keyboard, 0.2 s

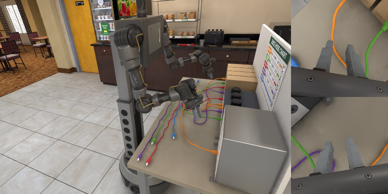R 284 624 862, 28 89 -35, -79 1 -62, 25. L 566 623 1489, 43 88 18, 18 12 -98, 25. Base. Camera 715, -3 47 88, 100 7 0

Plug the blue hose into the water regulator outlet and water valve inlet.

R> a19 s9 e6 L> a9 r1 w13 k1 q8
